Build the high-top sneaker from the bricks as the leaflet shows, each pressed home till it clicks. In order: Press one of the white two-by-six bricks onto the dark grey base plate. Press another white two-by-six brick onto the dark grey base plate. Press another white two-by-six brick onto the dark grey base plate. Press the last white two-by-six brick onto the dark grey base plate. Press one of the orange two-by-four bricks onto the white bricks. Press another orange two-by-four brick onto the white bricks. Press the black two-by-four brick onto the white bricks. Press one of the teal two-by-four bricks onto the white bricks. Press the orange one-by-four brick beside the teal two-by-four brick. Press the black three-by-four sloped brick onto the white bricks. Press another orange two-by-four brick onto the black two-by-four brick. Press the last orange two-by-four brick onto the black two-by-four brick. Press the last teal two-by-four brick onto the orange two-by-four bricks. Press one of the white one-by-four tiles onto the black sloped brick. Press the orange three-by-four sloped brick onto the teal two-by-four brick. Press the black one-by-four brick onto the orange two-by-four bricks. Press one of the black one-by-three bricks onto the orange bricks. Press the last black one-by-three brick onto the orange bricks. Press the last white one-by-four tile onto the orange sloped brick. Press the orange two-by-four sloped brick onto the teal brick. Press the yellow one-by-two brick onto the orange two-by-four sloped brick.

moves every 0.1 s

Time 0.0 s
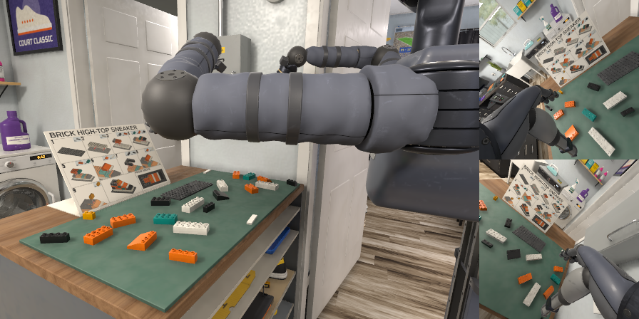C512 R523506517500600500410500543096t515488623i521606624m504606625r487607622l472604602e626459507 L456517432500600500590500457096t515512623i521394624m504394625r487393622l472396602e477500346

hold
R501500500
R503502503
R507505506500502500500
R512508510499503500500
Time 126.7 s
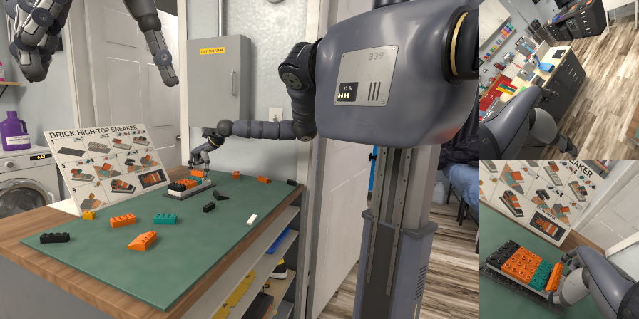C512 R455571526491599494413495550040t515510625i515584626m506545565r490542558l478541553e561523514 L467491319500600500583500555096t515512623i521394624m504394625r487393622l472396602e551474292

Rt501514499i501486499m500500498
R500500500500501500500t500512499i500488499l500501499
Rt500510499i500491499r500501499
Rt500508500i500492500
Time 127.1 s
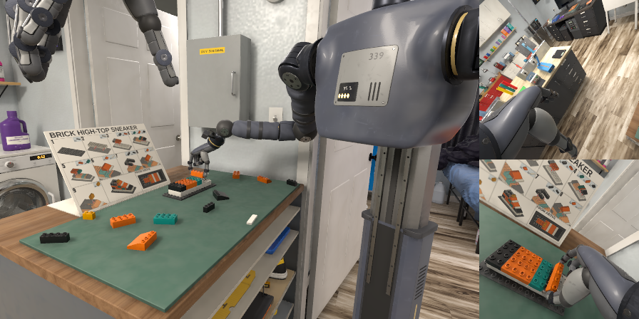C512 R455571526491599494414495551039t515509624i515583625m506545563r490543557l478542551e561524513 L467491319500600500583500555096t515512623i521394624m504394625r487393622l472396602e551474292

R501501500t500506500i501494500m500500501r500500501l501499501
R501507499t500505500i501495500m500500503r500499502l501499502
R501512499m500499504r500498503
R501512500t501508500i501492500m500500502r500499502
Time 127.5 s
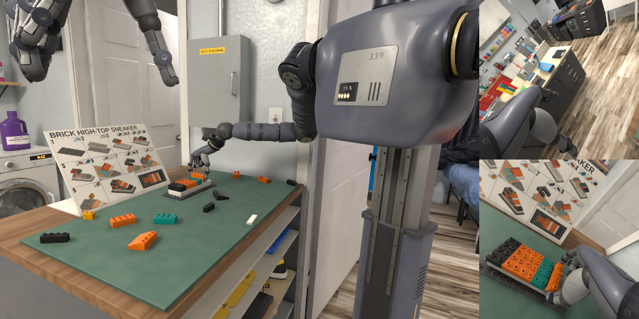C512 R455574526491599494414495551040t515509624i515584626m506544566r490542558l479541553e561525512 L467491319500600500583500555096t515512623i521394624m504394625r487393622l472396602e551474292

R500509499t501510500i501491500r499500500
R499504499m500501498r500501498l500500499
R498501500i500490499m500500498
R497501500t500511499i500489499m500500498r500501498l500501498
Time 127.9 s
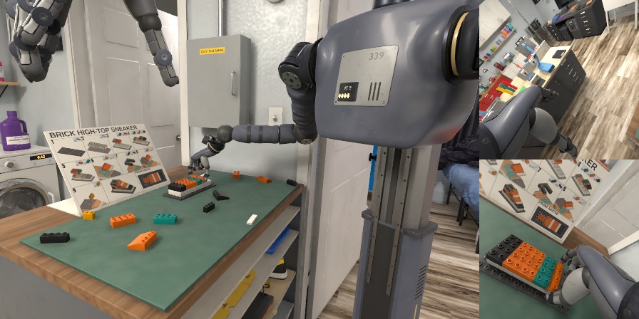C512 R455576526491599494414495551040t515509625i515583626m506545565r490542558l478541552e561526512 L467491319500600500583500555096t515512623i521394624m504394625r487393622l472396602e551474292

R497501499501500500500t501517498i501484498l500500499
R497501499503500497500t502529495i503473495
R497501498504500494500t503537492i504466492
R498501498504500494500t502534493i503468493
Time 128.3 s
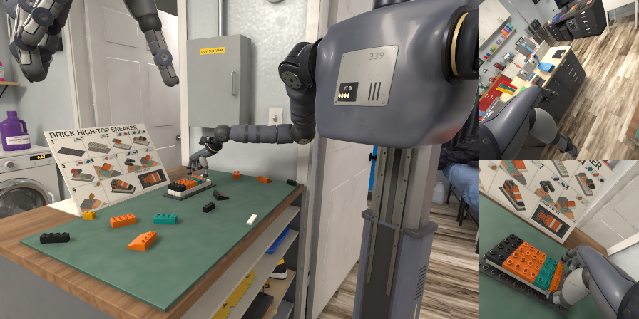C512 R454576526495600497414497550038t515510624i516582625m506545564r490543557l478541551e558526512 L467491319500600500583500555096t515512623i521394624m504394625r487393622l472396602e551474292

R499501499504500495500t502531494i502470494m500500499l500501500
R499505499t502528495i502473495r500500499
R500509500t502524497i502476497
R501512500t502521498i502480498
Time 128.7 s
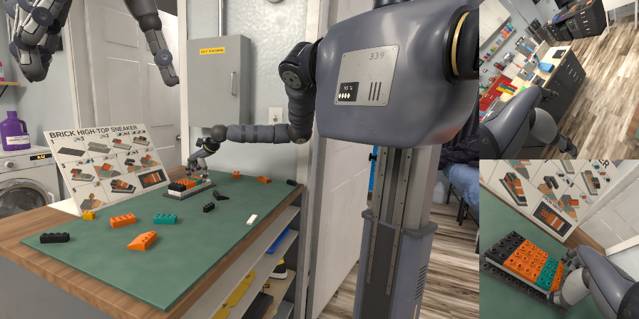C512 R453577525499600501414499550038t515510624i515583625m506545563r490543556l478542551e556526513 L467491318500600500583500555096t515512623i521394624m504394625r487393622l472396602e551474292

R500513500t502518498i502483498
R500513500t502516499i501484499
R500511501t503517499
R501504501t503519498i502481498
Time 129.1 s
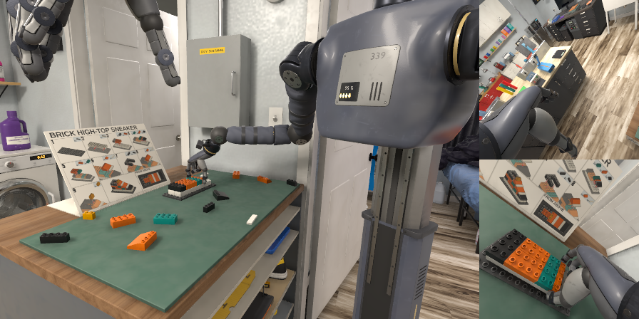C512 R453579525499600501414499550039t514510624i514583625m506545563r490543556l478542551e555526512 L468491318500600500583500555096t515512623i521394624m504394625r487393622l472396602e551474292

R501497501t502516499i502485499
R501496501t500505500i500495500
R500496500t499499500i499501500
Rt499498500i499502500
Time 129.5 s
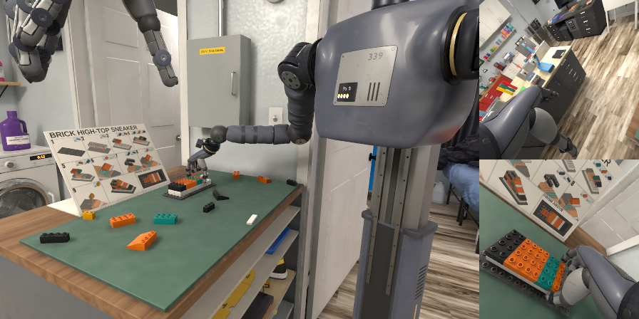C512 R453578526500600501414500550040t515509624i514584625m506545563r490543556l478542551e556526513 L467491319500600500583500555096t515512623i521394624m504394625r487393622l472396602e551474292

R500495499t500497500i500503500
R500491500t500496500i500504500
R500487500i501504500m500499505r500500503l501498503
R501485500m500500506r500499504l500499503
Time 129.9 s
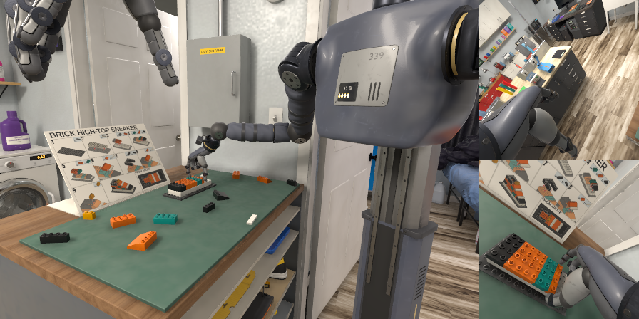C512 R453574525500600501414499550046t514505624i514588625m506544564r490543557l478542552e556525514 L467491319500600500583500555096t515512623i521394624m504394625r487393622l472396602e551474292

R501486500m500500506r500498507l500499504e499492507
R500492500m500500506r500499504e499494505
Rt501500500m500499505r500501503l501498504
Rr500500502
